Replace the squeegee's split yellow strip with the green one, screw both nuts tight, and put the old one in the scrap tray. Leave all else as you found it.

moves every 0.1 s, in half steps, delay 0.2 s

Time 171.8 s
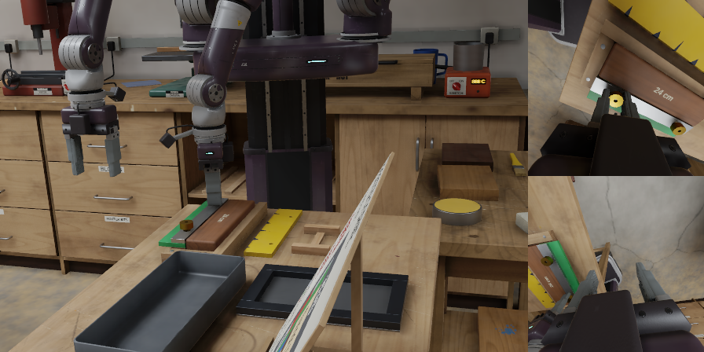C516 R414584554500600500404500528070e433470590 L468608573500600500503500400024e500493598

hold
L503500503499546502500
L503500503499592502500
L503500503500612500500
L503500503500614500500
L504500502500616500500
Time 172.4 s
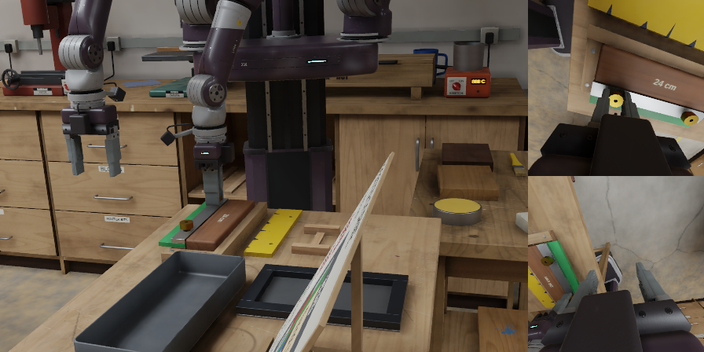C516 R414584554500600500404500528070e433470590 L468608573500600500472500404024e500493598

L504500502500616500500
L504500502500616500500
L502500501500616500500
L502500501502616501500
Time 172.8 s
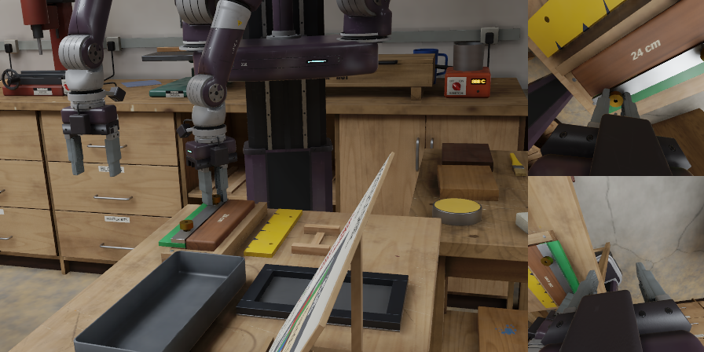C516 R414584554500600500404500528070e433470590 L468608573500600500410500455024e500493598

L501500503502614501500
L501500503500614500500
L501500503499616502500
L501500503499614502500
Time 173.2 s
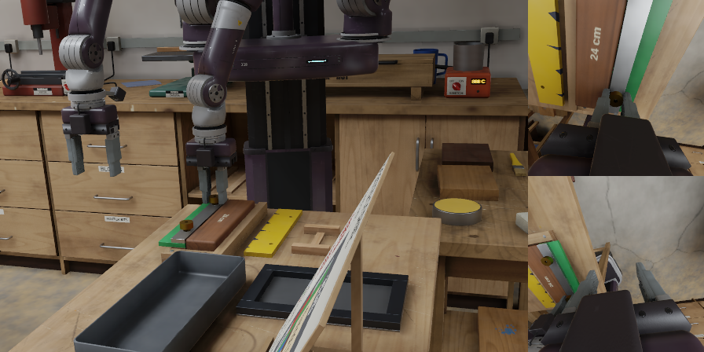C516 R414584554500600500404500528070e433470590 L468608573500600500407500536024e500493598

L501500503500614500500
L501500503500616500500
L501500503502616501500
L501500503502616501500
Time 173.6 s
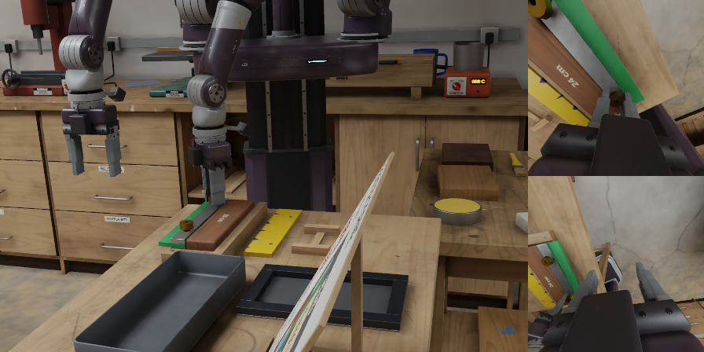C516 R414584554500600500404500528070e433470590 L468608573500600500463500593024e500493598

L501498503502614501500
L501498503502616501500
L501498503502616501500
L501498503500614500500
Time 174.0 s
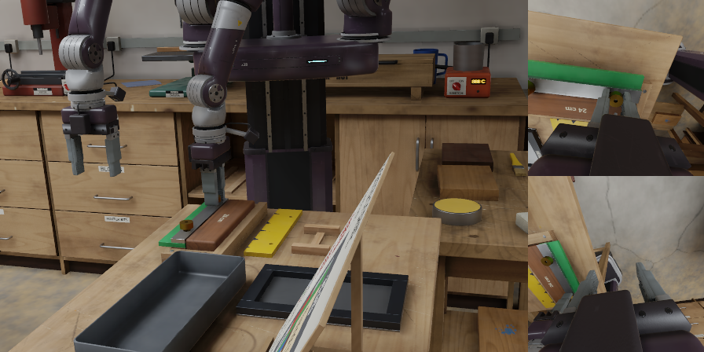C516 R414584554500600500404500528070e433470590 L468608573500600500544500590024e500493598

L501498503500614500500
L503498503502616501500
L503498503502614501500
L503498503502612501500
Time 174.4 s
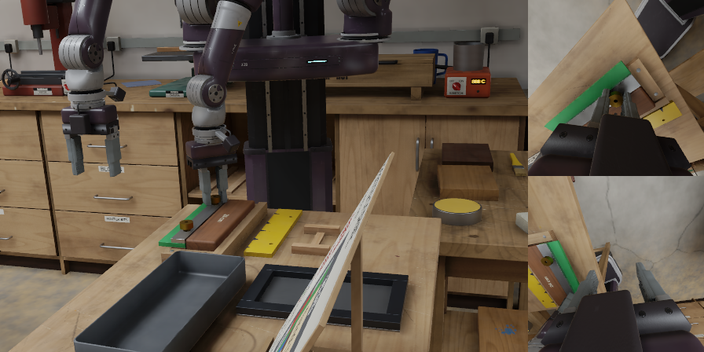C516 R414584554500600500404500528070e433470590 L468608573500600500596500528024e500493598

L503498503499606502511
L503498503499570502500
hold
hold
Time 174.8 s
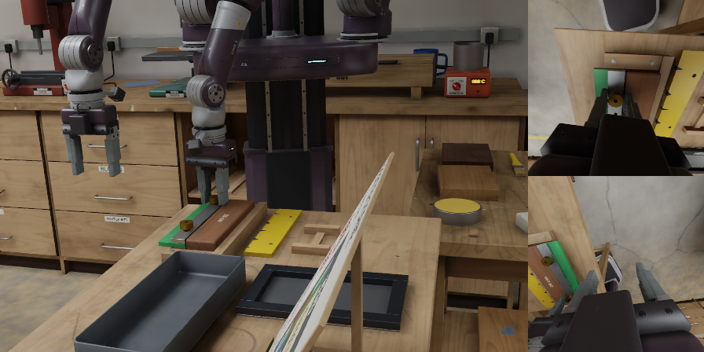C516 R414584554500600500404500528070e433470590 L468608573500600500586500449035e500493598

hold
L502498501500454500500
L501498503500408500500
L501498503500386500500
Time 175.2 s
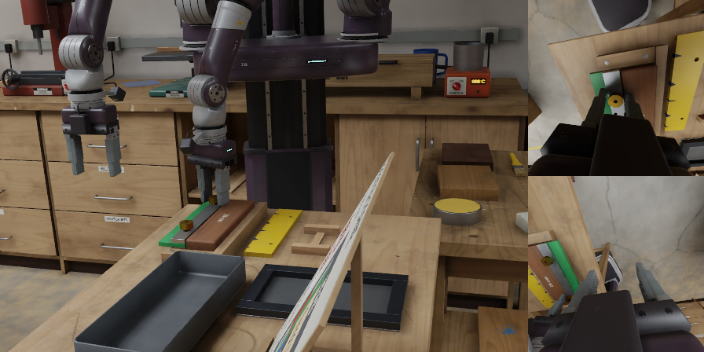C516 R414584554500600500404500528070e433470590 L468608573500600500580500439035e500493598

L501498503500384500500
L502498501500384500500
L502498501500386500500
L502498501500386500500
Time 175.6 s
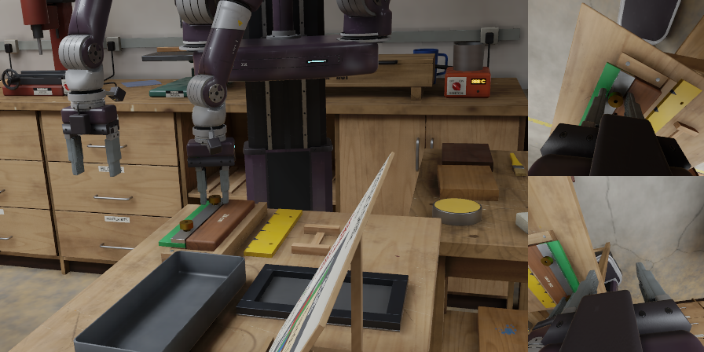C516 R414584554500600500404500528070e433470590 L468608573500600500600500509035e500493598

L504498502500386500500
L503498503500386500500
L501498503501388498500
L501498503501386498500
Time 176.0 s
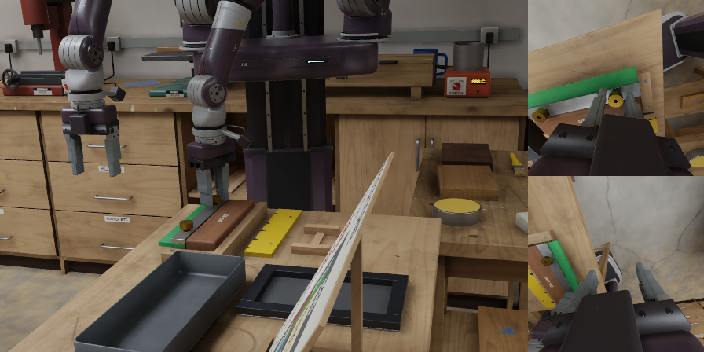C516 R414584554500600500404500528070e433470590 L468608573500600500560500580035e500493598

L502498501500386500500
L502498501500386500500
L502498501500386500500
L501498503498386499500
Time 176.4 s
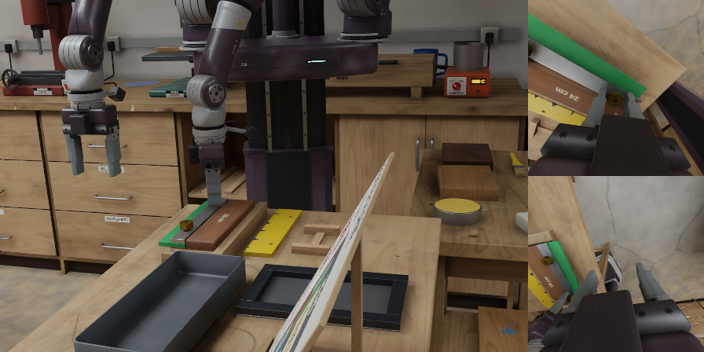C516 R414584554500600500404500528070e433470590 L468608573500600500482500598035e500493598

L503498503498386499500
L503498503500386500500
L502498501500386500500
L502498501500386500500
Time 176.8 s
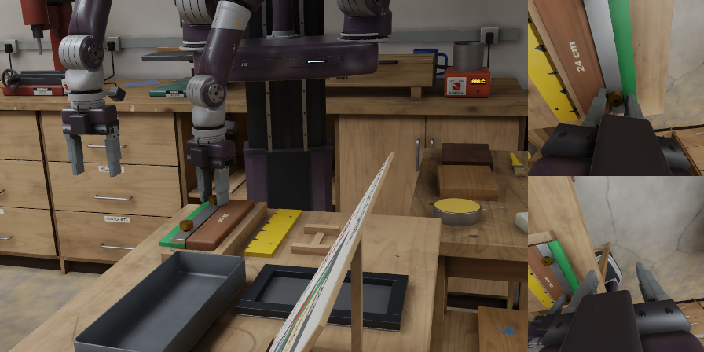C516 R414584554500600500404500528070e433470590 L468608573500600500415500553035e500493598

L502498501500386500500
L502498501500386500500
L501498503500386500500
L501498503498384499500
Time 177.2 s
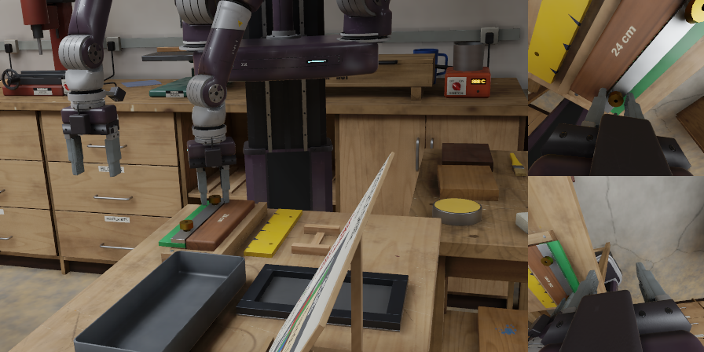C516 R414584554500600500404500528070e433470590 L468608573500600500404500473035e500493598

L501498503498386499500
L502498501500386500500
L504498502500392500481
L504500502498432499500
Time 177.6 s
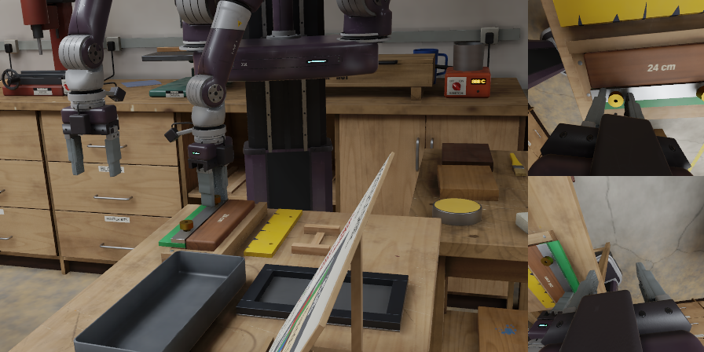C516 R414584554500600500404500528070e433470590 L468608573500600500455500411035e500494598

L501500503
L501500503499496502500
hold
hold
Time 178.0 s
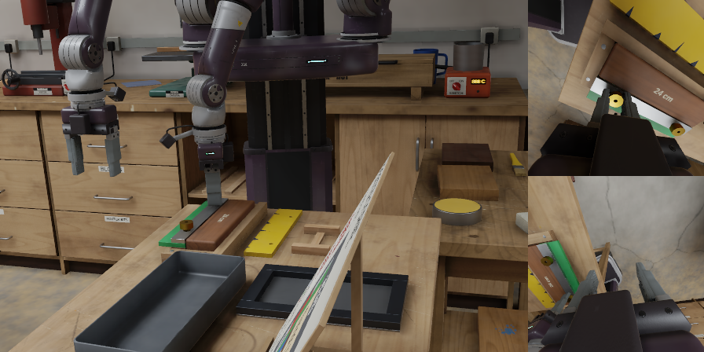C516 R414584554500600500404500528070e433470590 L468608573500600500505500400025e500494598

L501500503500548500500
L501500503500594500500
L501500503500614500500
L501500503500616500500
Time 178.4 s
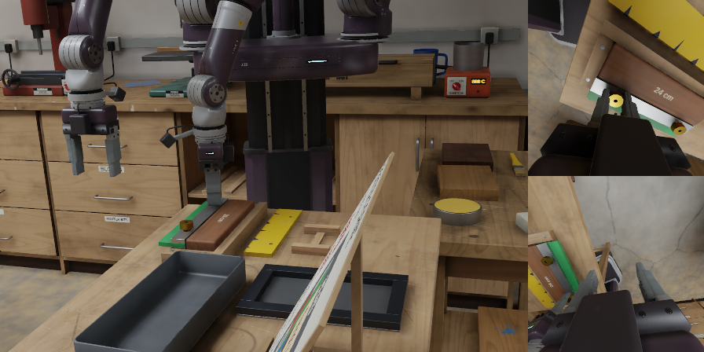C516 R414584554500600500404500528070e433470590 L468608573500600500494500400025e500493598

L501500503500616500500
L501500503500616500500
L501500503500616500500
L501500503502616501500
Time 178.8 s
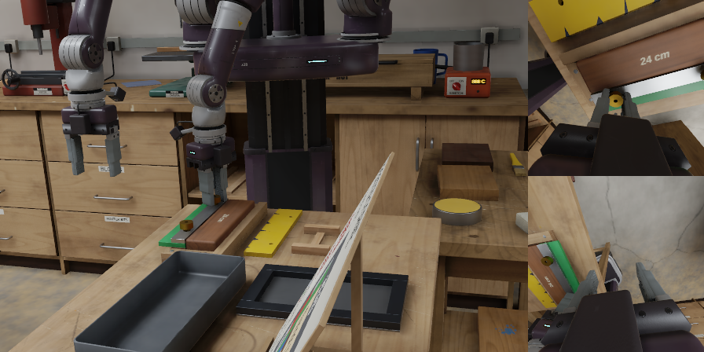C516 R414584554500600500404500528070e433470590 L468608573500600500422500437025e500494598

L501500503502614501500
L501500503501616503500
L501500503499616502500
L501500503499616502500
